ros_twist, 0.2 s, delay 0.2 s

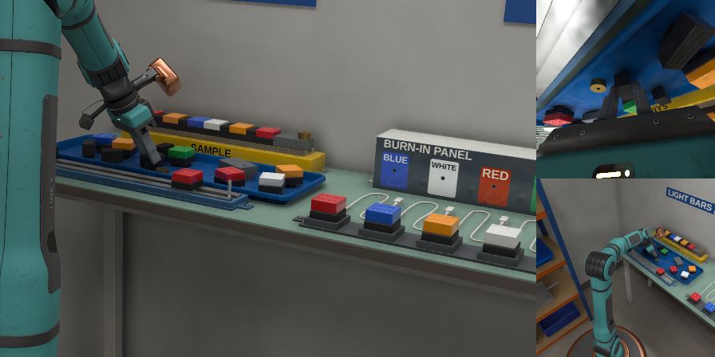R 733 201 36, 40 -24 -88, 51 86 0, 26. Camera -712 -676 453, 89 37 -26, 40 -92 5

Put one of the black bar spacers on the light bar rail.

twist: {linear: {x: 0.000, y: 0.003, z: 0.057}, angular: {x: 0.00, y: 0.00, z: 0.00}}
gripper: {position: 0.000}
